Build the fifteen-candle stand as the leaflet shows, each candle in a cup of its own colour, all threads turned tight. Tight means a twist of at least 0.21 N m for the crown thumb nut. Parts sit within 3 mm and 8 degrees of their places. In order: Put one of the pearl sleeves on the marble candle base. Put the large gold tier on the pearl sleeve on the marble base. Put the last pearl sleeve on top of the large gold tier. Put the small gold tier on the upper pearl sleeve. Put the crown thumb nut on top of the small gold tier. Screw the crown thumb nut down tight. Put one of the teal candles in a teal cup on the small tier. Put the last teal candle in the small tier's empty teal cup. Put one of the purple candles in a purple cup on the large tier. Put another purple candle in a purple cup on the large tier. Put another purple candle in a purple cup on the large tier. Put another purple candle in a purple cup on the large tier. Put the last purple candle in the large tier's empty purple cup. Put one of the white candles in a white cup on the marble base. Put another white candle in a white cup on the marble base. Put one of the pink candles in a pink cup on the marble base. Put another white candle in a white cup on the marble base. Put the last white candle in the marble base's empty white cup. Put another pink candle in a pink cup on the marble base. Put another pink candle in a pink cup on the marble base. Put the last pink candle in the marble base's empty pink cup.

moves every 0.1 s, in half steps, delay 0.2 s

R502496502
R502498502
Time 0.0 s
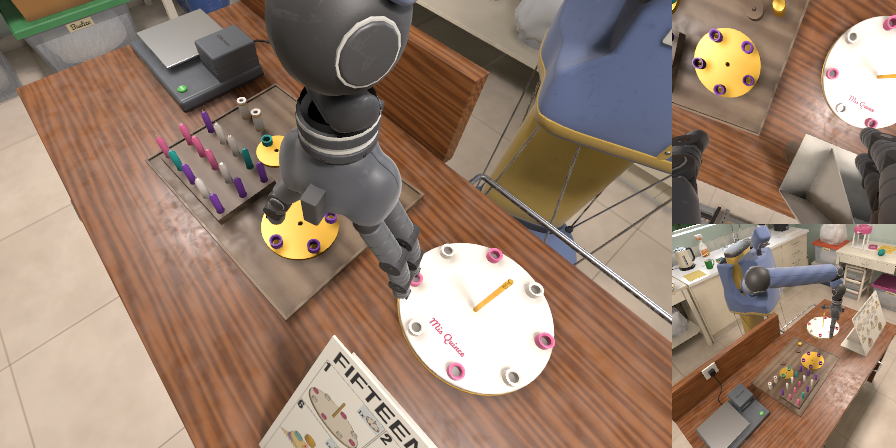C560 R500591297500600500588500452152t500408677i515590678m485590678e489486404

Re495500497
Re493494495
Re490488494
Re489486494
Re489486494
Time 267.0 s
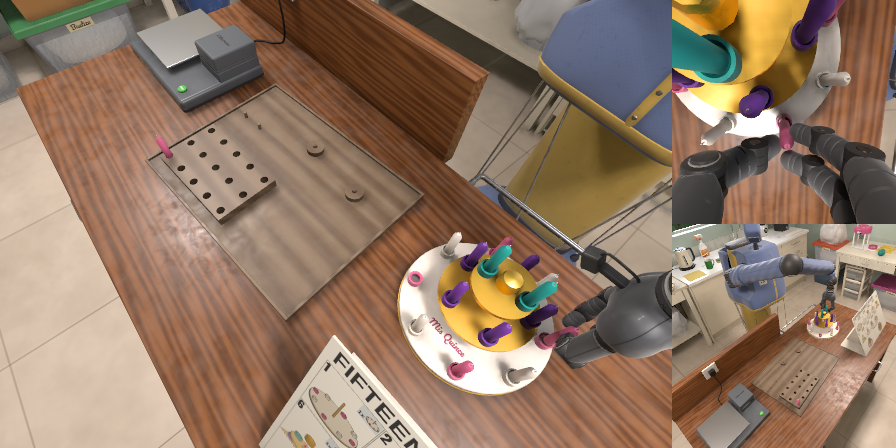C560 R584623275503600503583496555002t500486676i515515679m485507676e528493358

R502512500
R502504500
hold
Rt500504498i500490496
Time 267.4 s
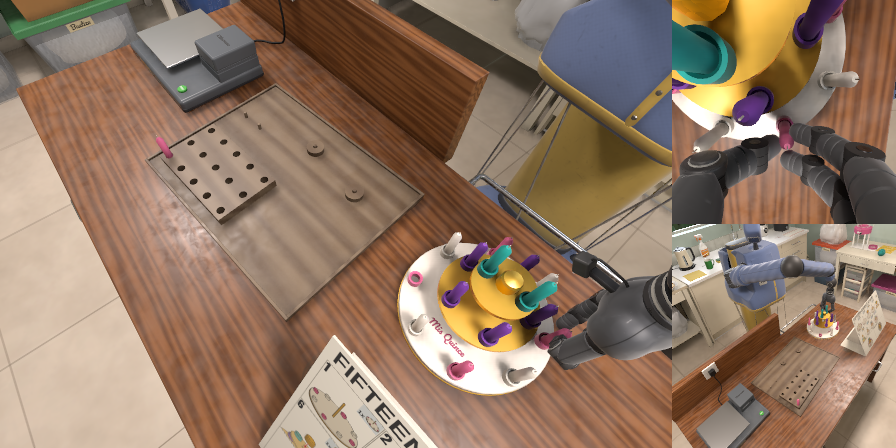C560 R584626276503600503583496555002t500486676i515515679m485507676e528495357

hold
Rt500502499i500495498
Rt500501500i500501500
R502496500t500499500i500502500m500502500
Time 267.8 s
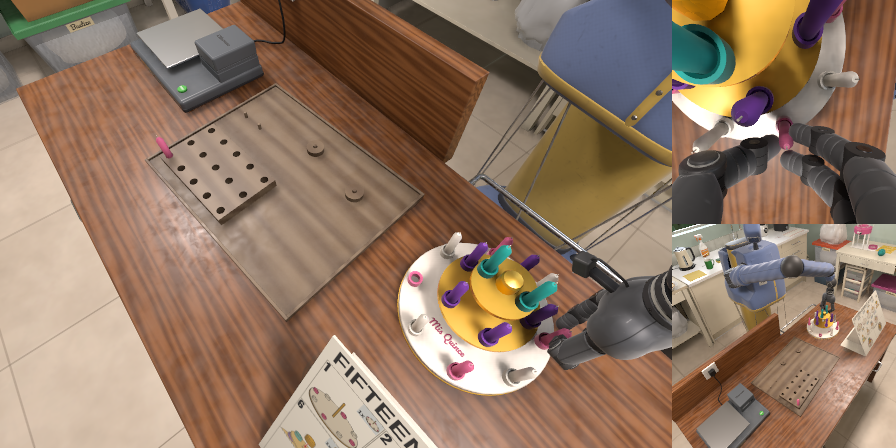C560 R584626276503600503583496555003t500485676i515514679m485507676e528495357

Rt500498500i500503500m500503500
Rt500496500i500503500m500505500
Rt500492500i500507500m500510501
R502496500i500505499m500510501
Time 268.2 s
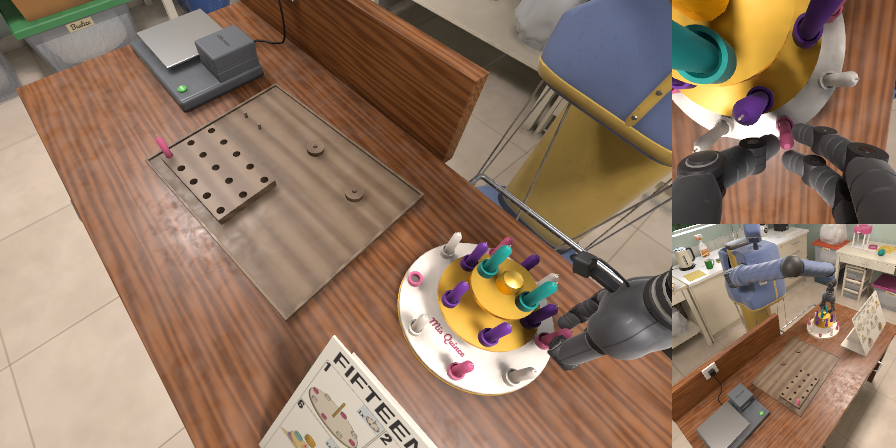C560 R584626276503600502583496555008t500483677i515518679m485510676e528495357

R502490500t500496500i500503499m500508502
R502476502m500505501
R502456502e506470511
R500434502
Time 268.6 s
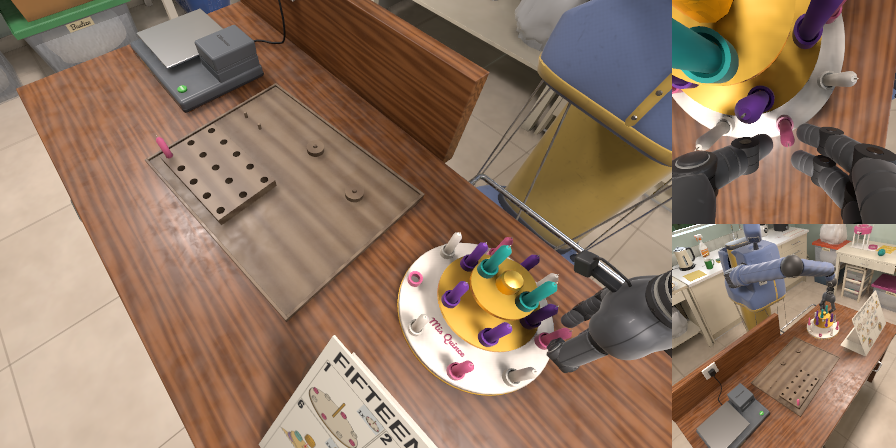C560 R584624276503600502583496556022t500477677i515523678m485520678e528493358

R497412503i500499500
R491396504
R487392507m500501500
R480396513e508438543
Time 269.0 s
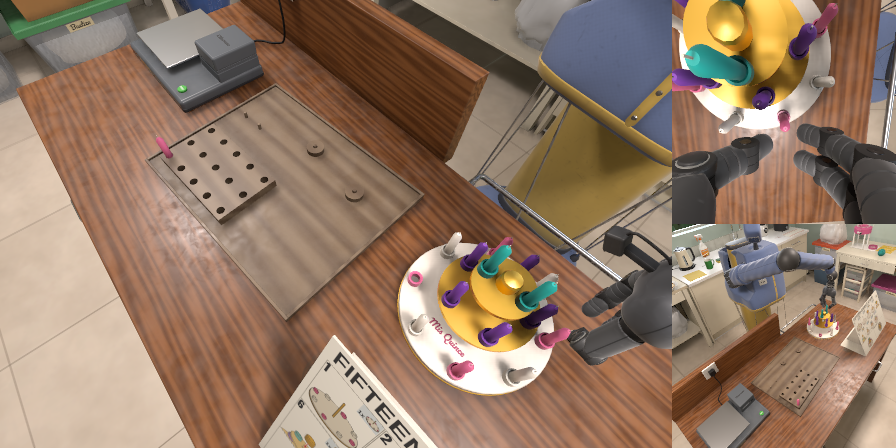C560 R583606276503600502583497556023t500477677i515522678m485521678e529482364

R467400519
R451418529
R429448540500500502500
R416478547
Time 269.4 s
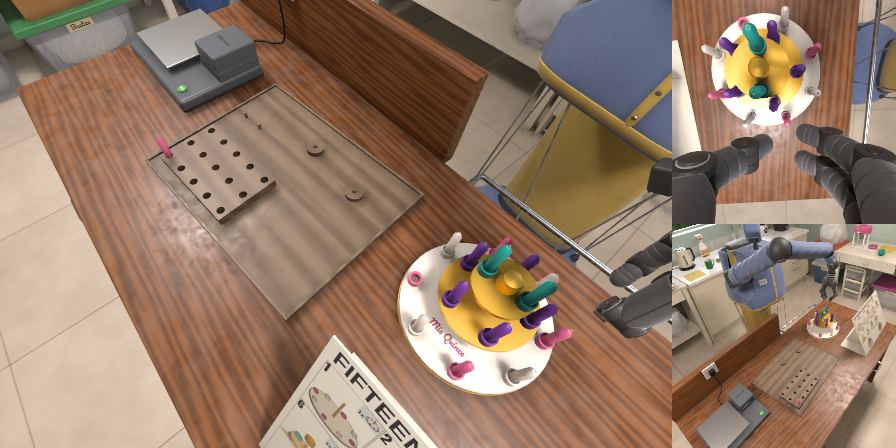C560 R576585281503600502583497556023t500477677i515522678m485522678e529469376

R411498550e461496566
R409510553e461502564
R411512552e460508562
R411514550e462510562
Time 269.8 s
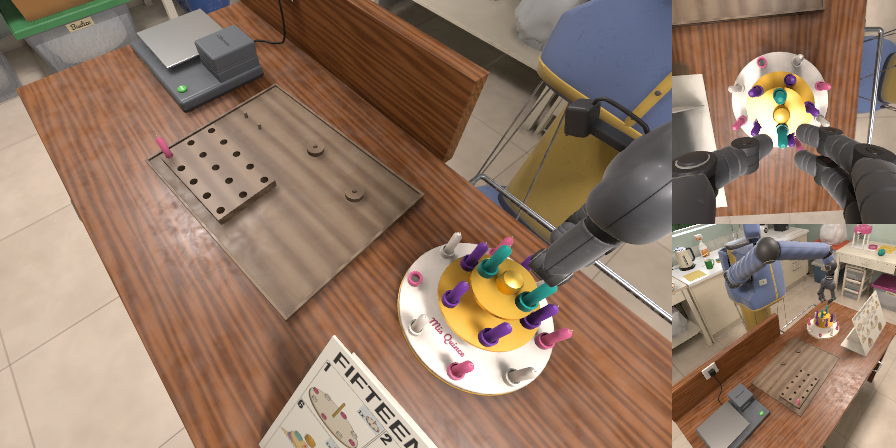C560 R556584292503600502583497556023t500477677i515522678m485522678e520468391

R413512550500498502500
R411512552
R411512552
R411512550e472512559
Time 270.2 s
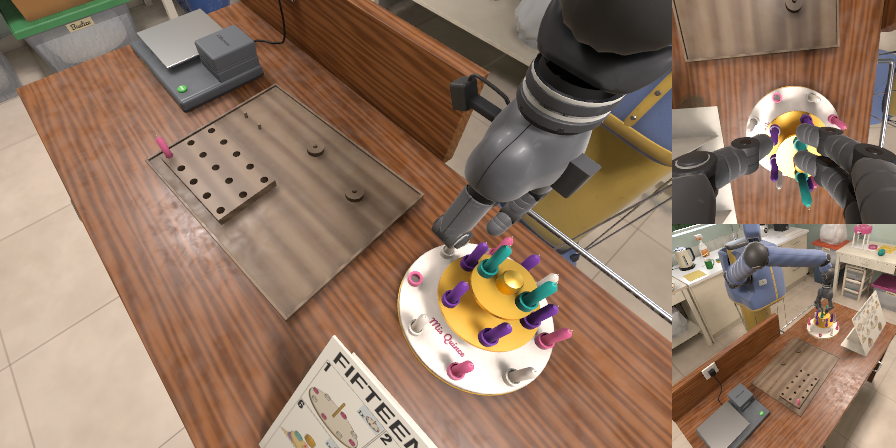C560 R536587303502600502583497556023t500477677i515522678m485522678e512470405

R411512550e476508559
R411510550e478510558
R411512550498500502500e480512556
R411512550
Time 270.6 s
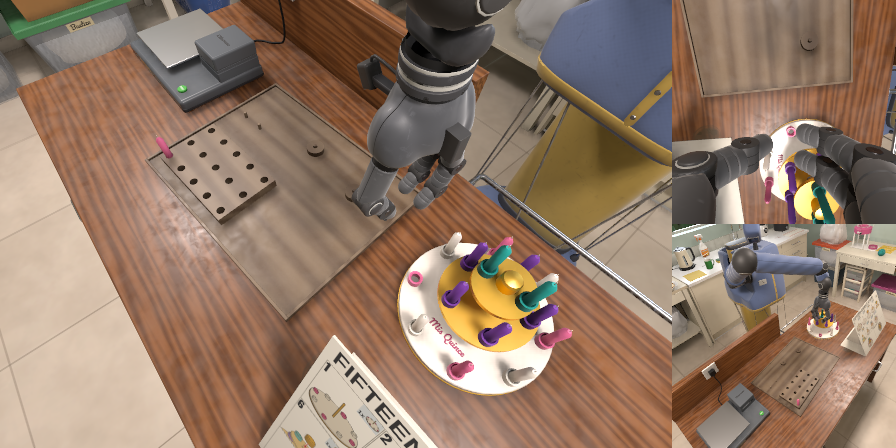C560 R516590315502600502583497556023t500477677i515522678m485522678e507472418

R411510552
R411512552
R409512551
R411512550e488512538
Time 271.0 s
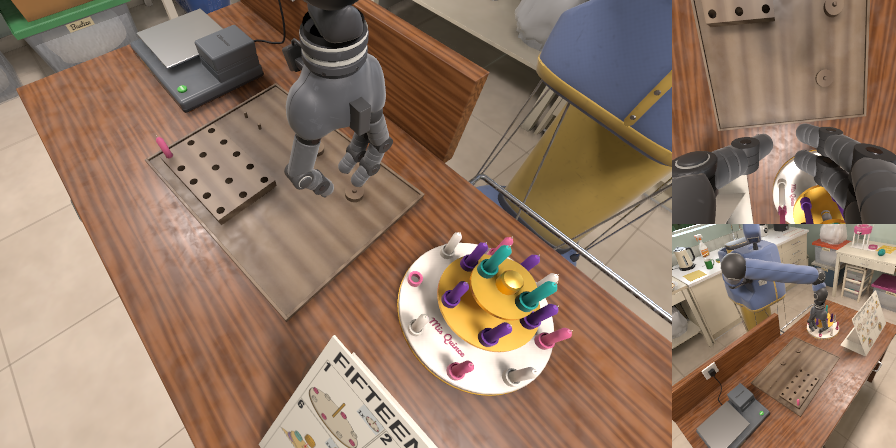C560 R495593326502600501583498556023t500477677i515522678m485522678e503475431

R411510550e491510535
R411510550e491514533
R409512553e488518531
R411510550e488520527
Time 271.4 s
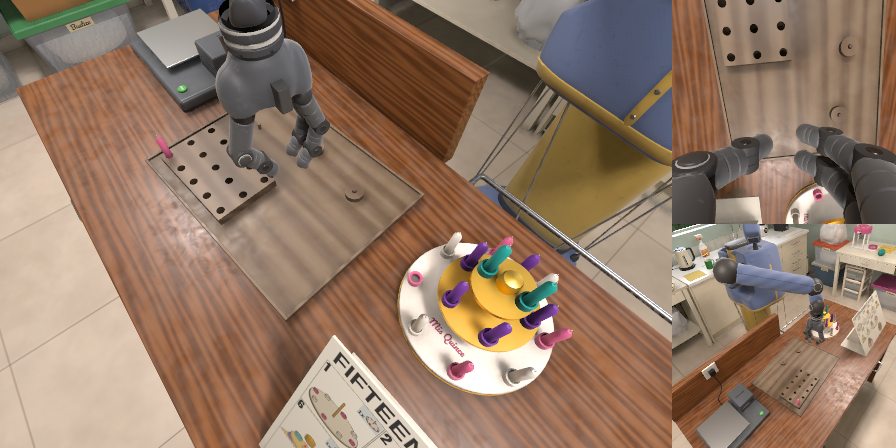C560 R475597338502600501583498556023t500477677i515522678m485522678e501477439

R411510550499500504500e489518523
R411512550e490518519
R409510551e491520514
R409510553e488526511
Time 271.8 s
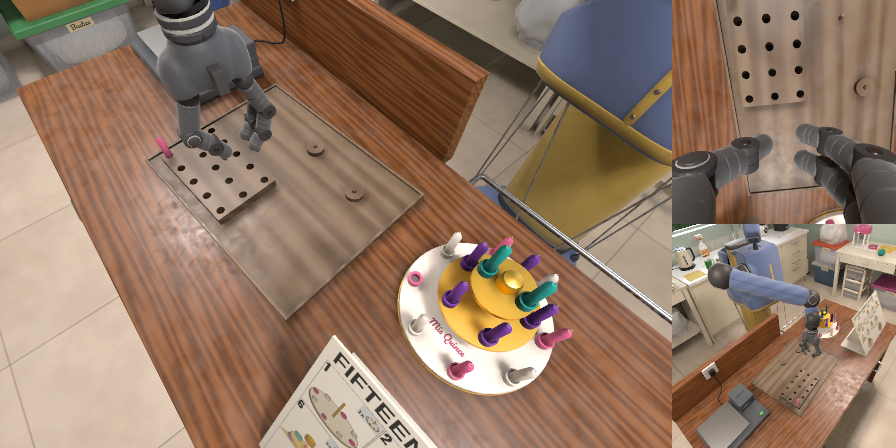C560 R455600349501600500582499557023t500477677i515522678m485522678e499480445

R409510551e479546515
R411512550e478548511
R411514552
R411514550
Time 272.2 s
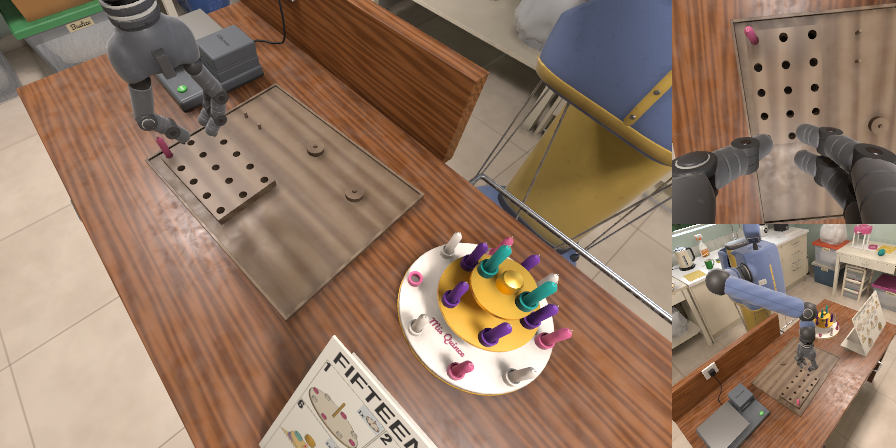C560 R435603361501600500582499557023t500477677i515522678m485522678e496488448

R412516548
R420530544
R429550540499500504500e476566491
R451558527e476566495
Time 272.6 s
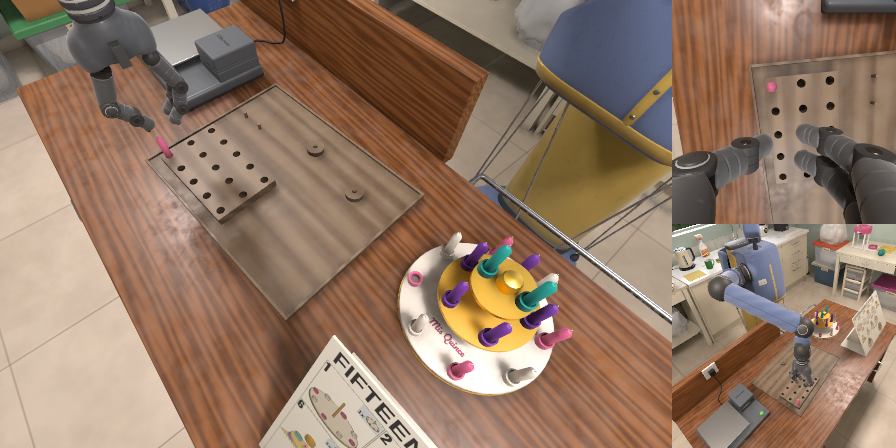C560 R415608372501600500582499557023t500477677i515522678m485522678e493494446

R475552516e482552494
R495532503
R504512499
hold
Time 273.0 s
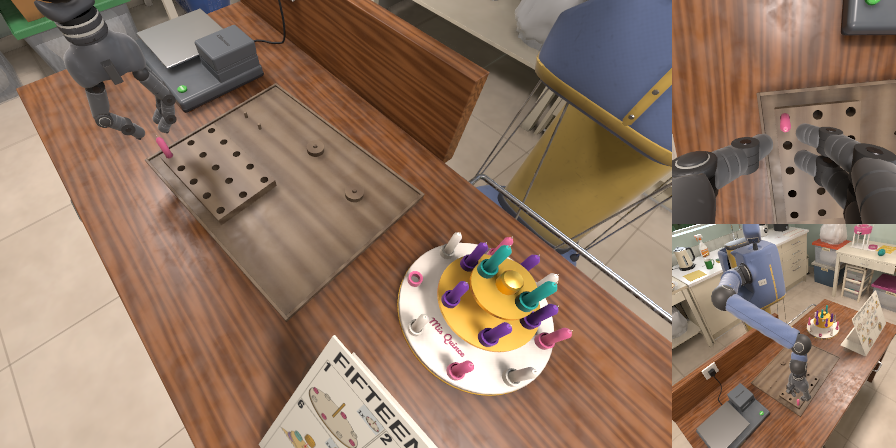C560 R408619376500600500582500557023t500477677i515522678m485522678e490504446

R504496499500500500500
hold
hold
R502518500
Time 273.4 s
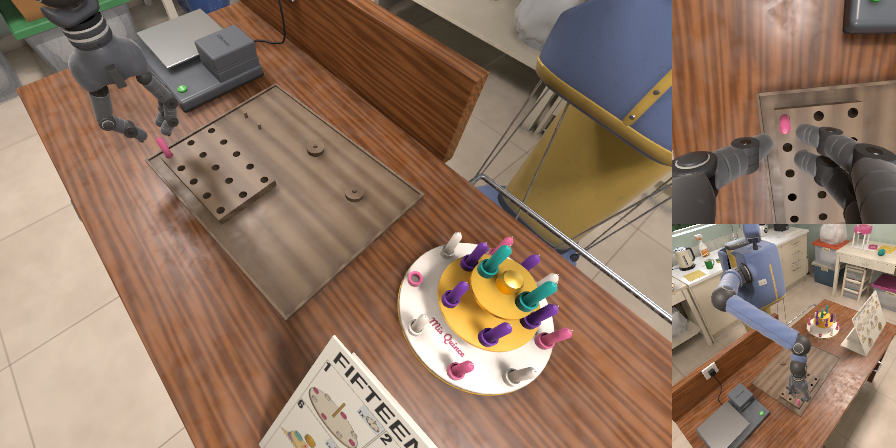C560 R408619376500600500582500557023t500477677i515522678m485522678e490504446

R504538499t500504500i500495500m500496500
R504546499t500505500e487548495
R502536500t500505500i500494500m500496500e488548501
R502518502t500505500i500494500m500496500e492534500
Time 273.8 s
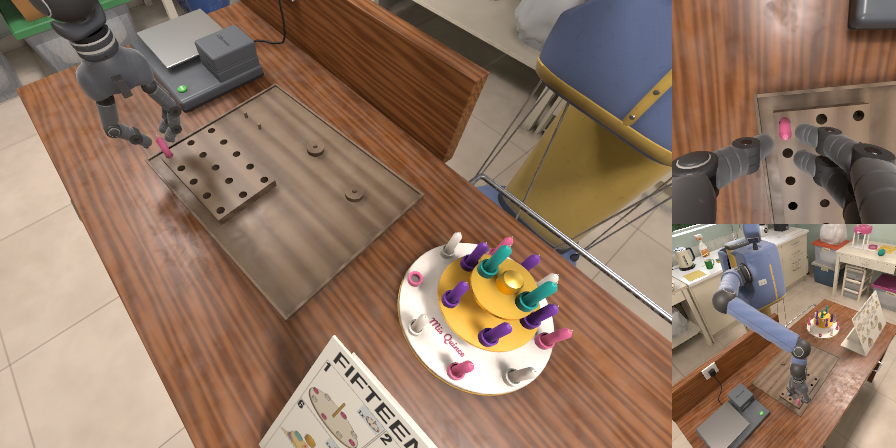C560 R408626376500600500582500557017t500480677i515518678m485520678e488509446

R504502499t500505500i500494500m500496500
Rt500505500i500494500m500496500
Rt500500499i500499499m500496500
Rt500499499m500496500
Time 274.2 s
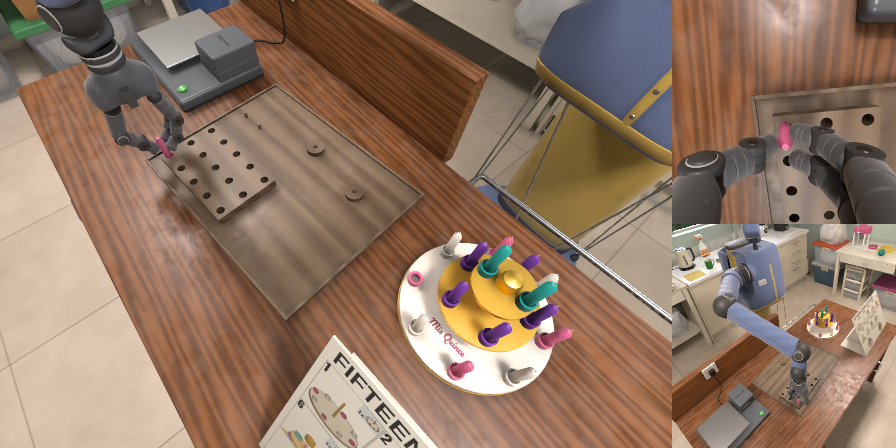C560 R408629376500600500582500557008t500484677i515514679m485515678e487512447

Rm500495500
Rm500495500
R504492499m500495500
R504476499t500502499i500498499m500500499
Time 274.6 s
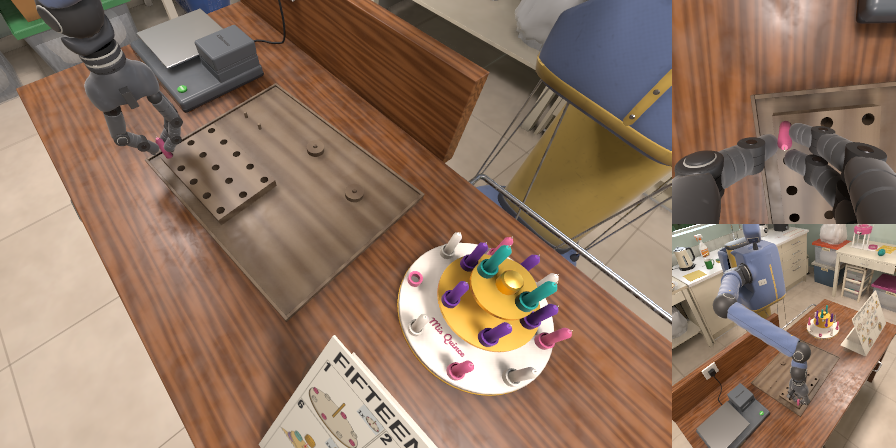C560 R408629376500600500582500557007t500483677i515514678m485510678e487512447

R504456499t500504499i500496499m500500499
R506436499t500503499i500497499
R513428495500498500500
R539434481500494500500
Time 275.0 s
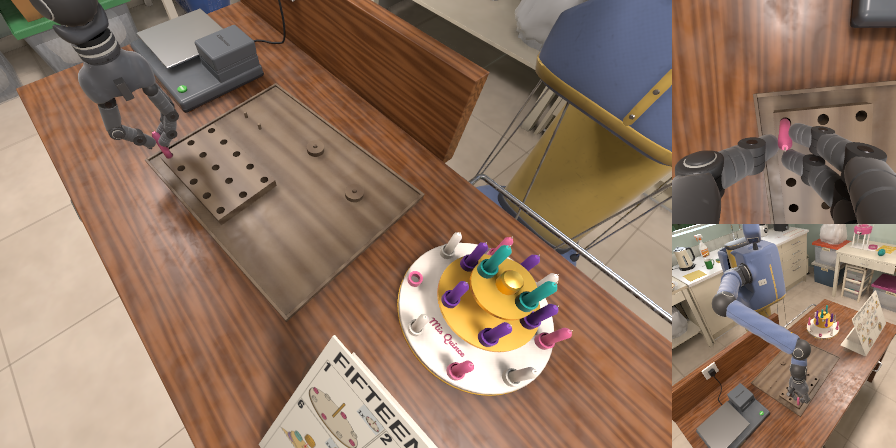C560 R408621376500600500582500557005t500484676i515514678m485509677e488508448

R566446467502488500500e514456499
R587472458502484500500e512462497
R598492452502484500500i500496499e506482499
R600504451502484498500t500503499e503492497
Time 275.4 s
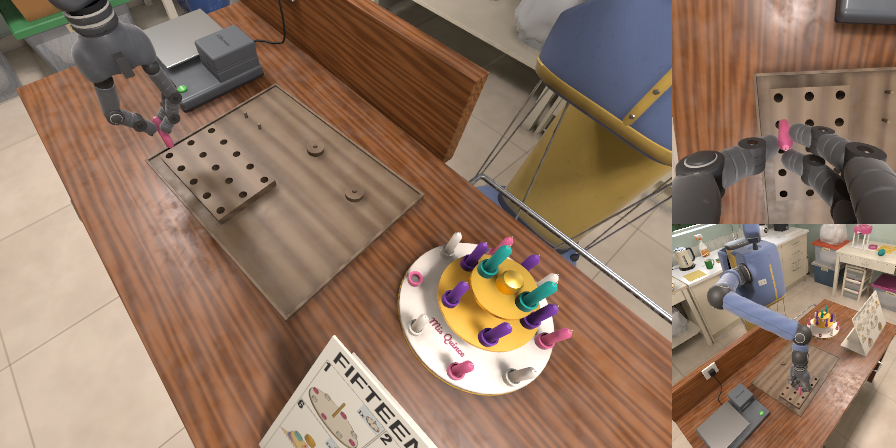C560 R420611370499600500578500563005t500484676i515514678m485509677e491498450

R599504449502482498500m500499500
R601502449502482498500t500504499i500495498
R601502449500482498500
R601502449500482498500i500494498m500499500
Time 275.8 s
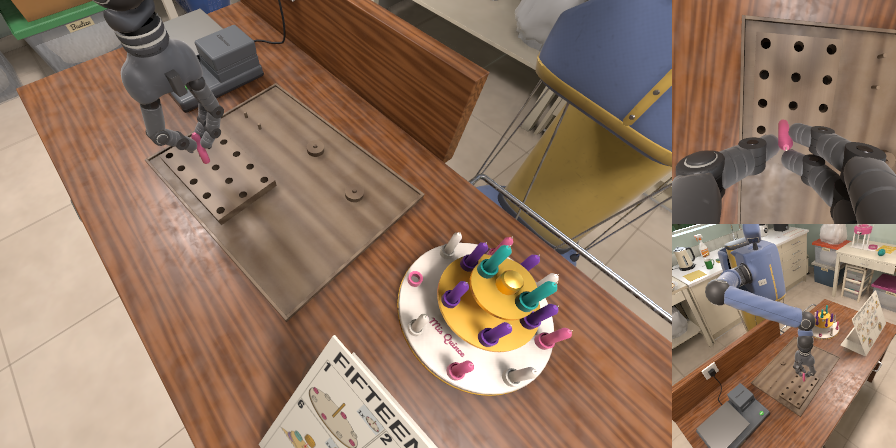C560 R441612359499600502569499572004t500484676i515514678m485508677e493495450

R600502451502482498500t500505498m500498499
R600504451502482498500e503494467
R601504449502482498500i500493498e502494465
R601502449500482498500e502496463
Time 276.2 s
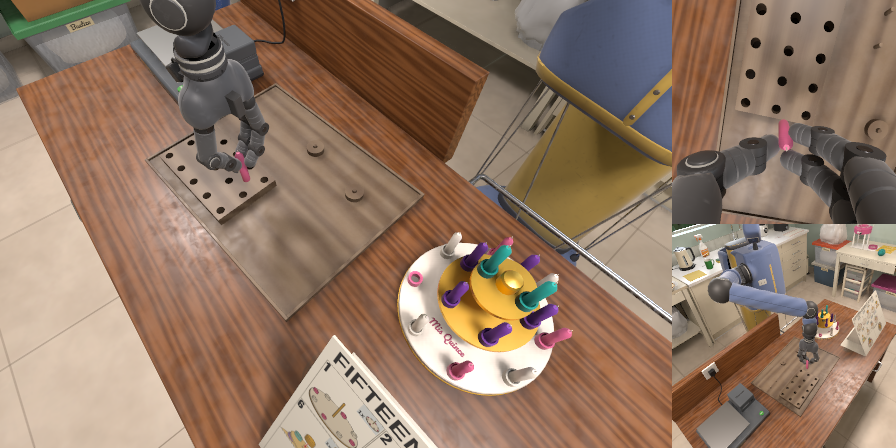C560 R463613348499600502558499581003t500485676i515514678m485506676e493493446

R600502451500484498500e503498458
R600504451502484498500e502502454
R599504449502482498500e505500448
R599504449500482498500e506498445
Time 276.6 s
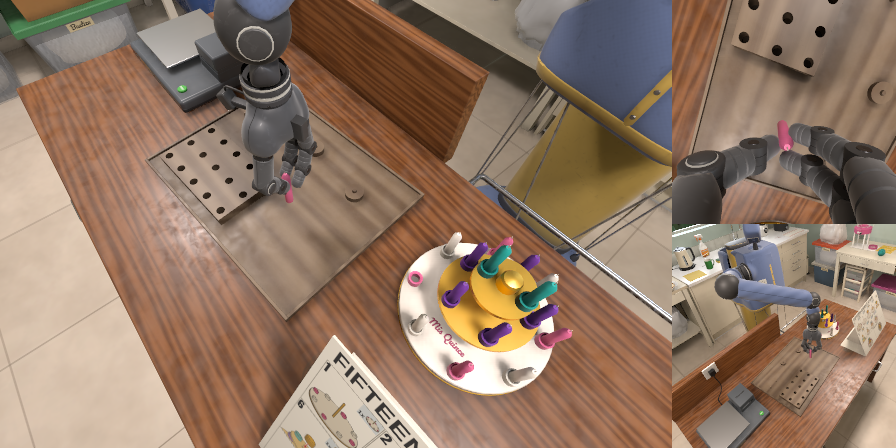C560 R484615337499600503548498588002t500485676i515514679m485506676e494491437

R600502451500482498500
R600502451502482498500
R599502449502482500500
R601502449500482498500
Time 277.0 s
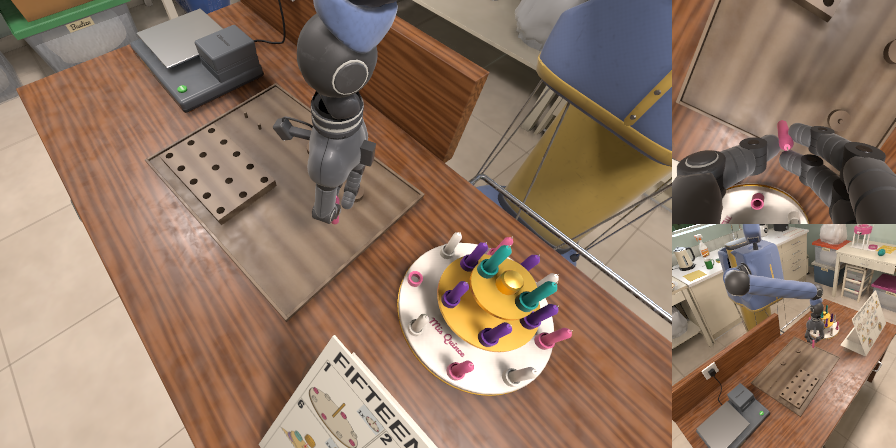C560 R505616326500600504535497594002t500485676i515514679m485506676e496490424

R598504452500484498500e518500433
R596504452502484498500
R592502453502484498500
R576502463500486498500
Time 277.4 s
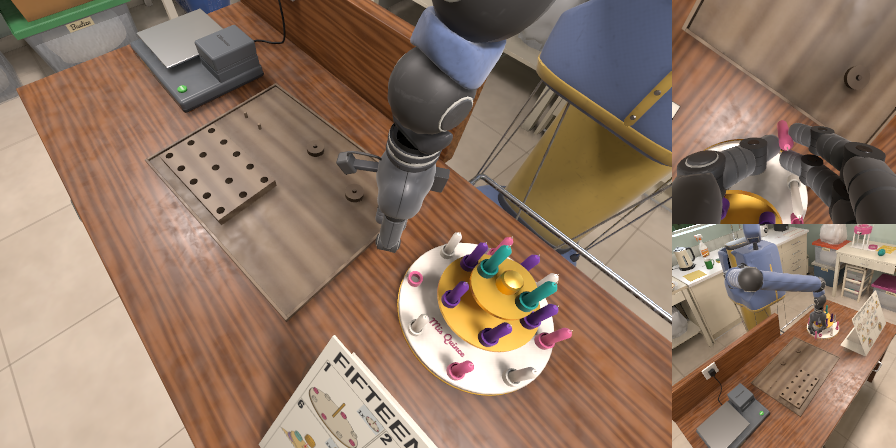C560 R526617315500600505523496597002t500485676i515514679m485506676e501489408

R552502476500490498500
R526500488
hold
hold
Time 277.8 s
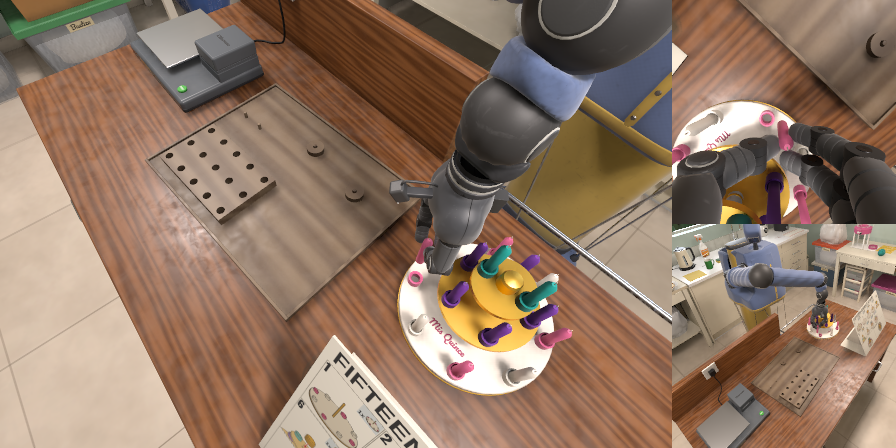C560 R538618309500600505515495599002t500485676i515514679m485506676e504490399

hold
R495502477502500502500t500503499i500492497
R489506457505500503500
R492512465505500503500
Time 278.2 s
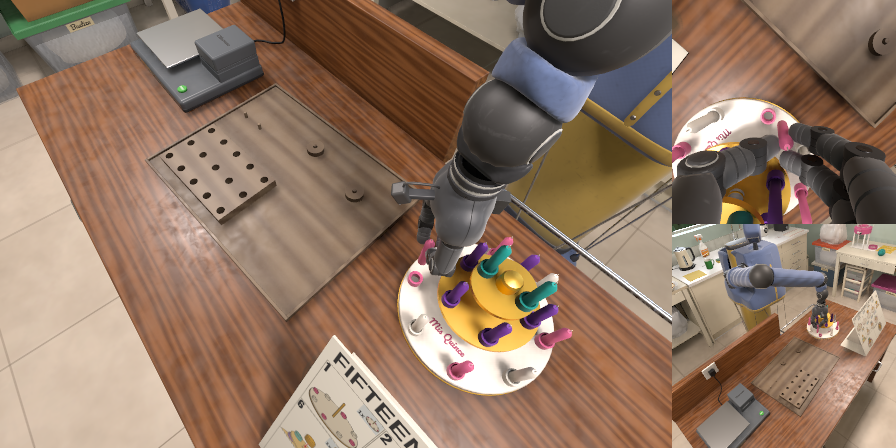C560 R537618307500600505515495599002t500485676i515514679m485506676e504490397

R499514488
R500512502
R501512504
R502514502e500508492
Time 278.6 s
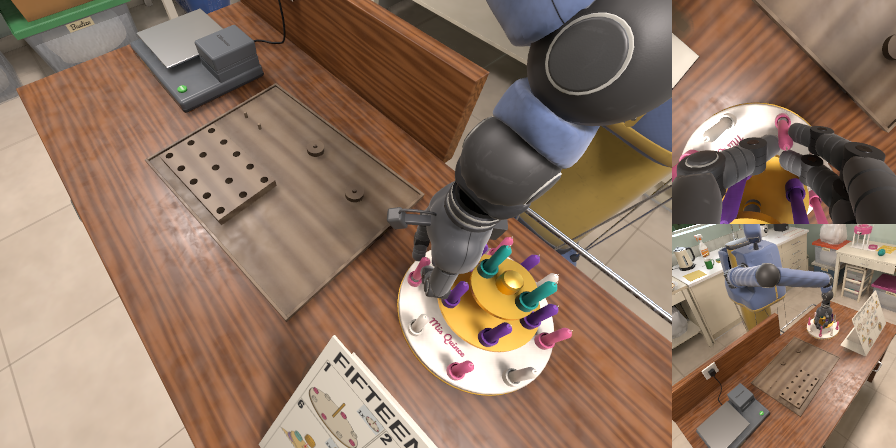C560 R536621303499600508515493599003t500485676i515514679m485506676e506492392

R503516497
R503514497
R502516500
R502508502
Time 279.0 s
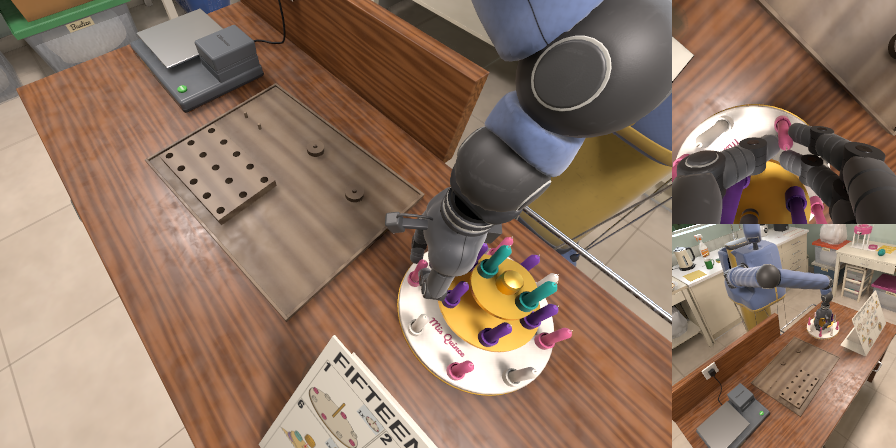C560 R536625303499600508515493599003t500485676i515514679m485506676e506493391

hold
hold
hold
Rt500503499i500494497
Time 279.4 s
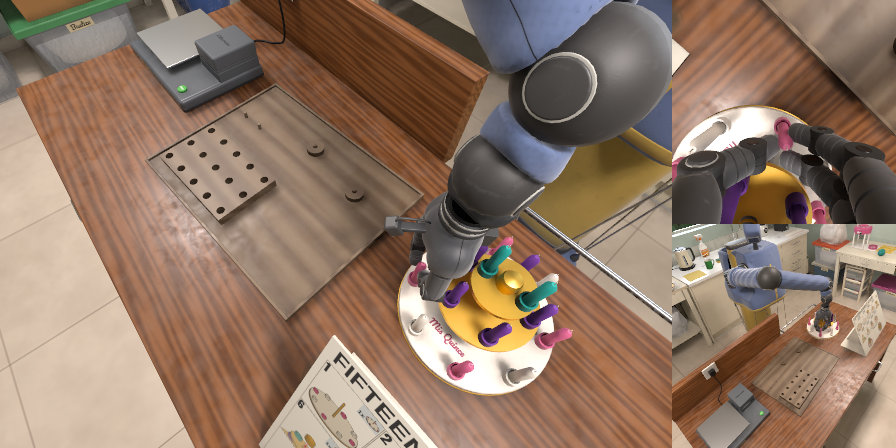C560 R536626304499600507515493599003t500485676i515514679m485506676e505494391

Rt500501500i500498499
R502496500t500499500i500501500m500501500
Rt500498500i500502500m500503500
Rt500497500i500503500m500504500
Rt500496500i500504500m500505500
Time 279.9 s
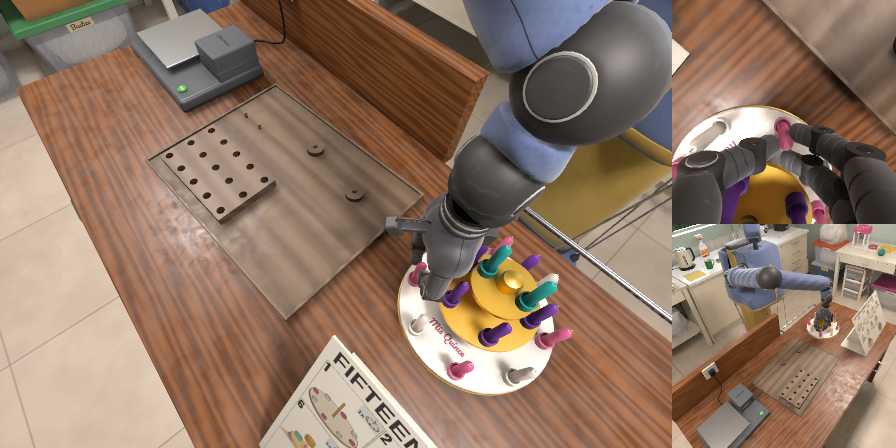C560 R536626303499600507515493599005t500484676i515515679m485506676e505494391

R502492500t500493500i500507500m500511501
R502484500t500498500i500503500
R504470499t500491500i500509499m500515501
R500454502t500484500i500516499m500520501
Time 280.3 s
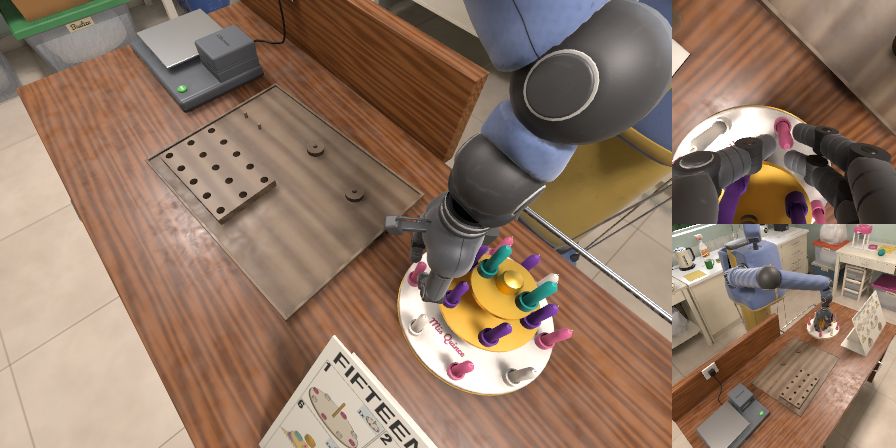C560 R536625304499600507515493599017t500478676i515520679m485515677e505493391

R487440515t500477500i500523500m500525501
R472430533498500500500i500518500
R459428546496500499500m500511500e491458578
R452430554496500499500
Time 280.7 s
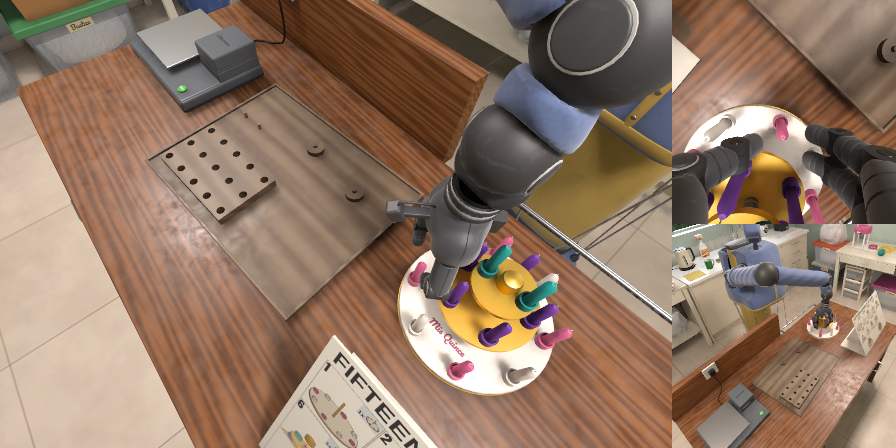C560 R534615306499600507515493599057t500459677i515539678m485539678e505486399

R451432558496500499500
R451434556496500499500t500499500
R453436555498500498500
R456440551498500498500
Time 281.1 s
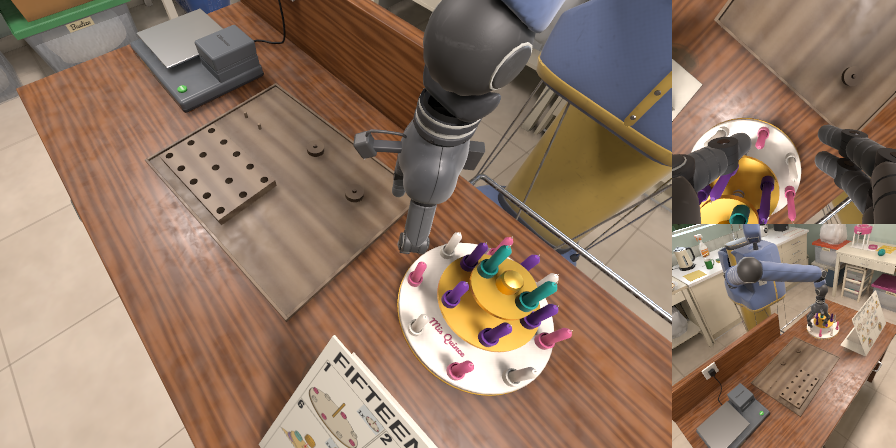C560 R523600318499600502515498599069t500454676i515545678m485545678e503478420

R465452538498500500500
R477468526e502486538
R490482512500500500500e504490518
hold
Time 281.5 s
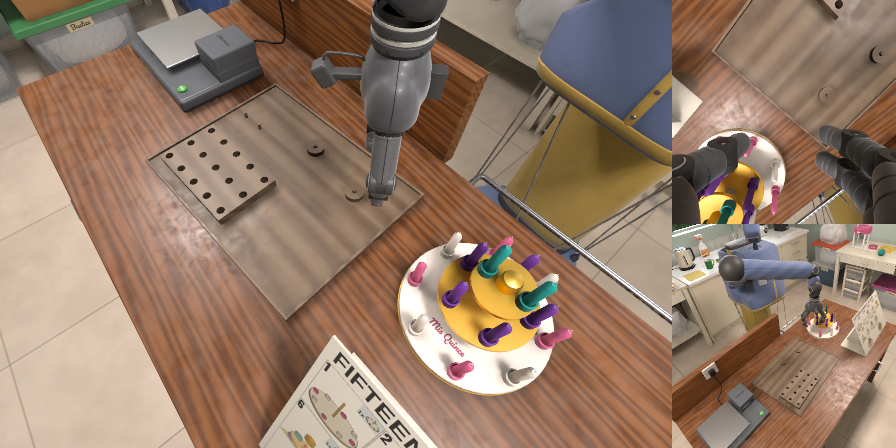C560 R514589328500600500515500599070t500453676i515545678m485545678e503474433

hold
hold
R502498500
hold
